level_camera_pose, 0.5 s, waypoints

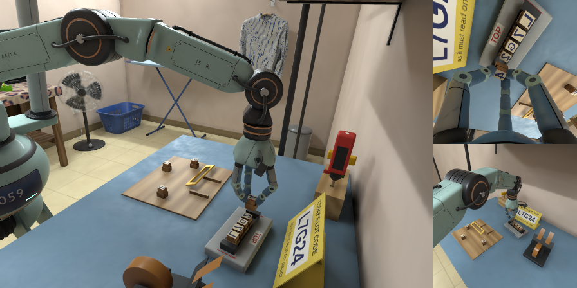R 94 350 510, -2 100 -3, -86 0 51, 14, tips 0 -26 147, 8 5 147, -7 6 147. Base. Camera 442, 2 40 92, 100 -5 0
R524588378498600497414500551014t500500500i500500500m500500500 B500500500

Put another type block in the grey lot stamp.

R524589378499600498414500551000t500512496i496492496m505493496
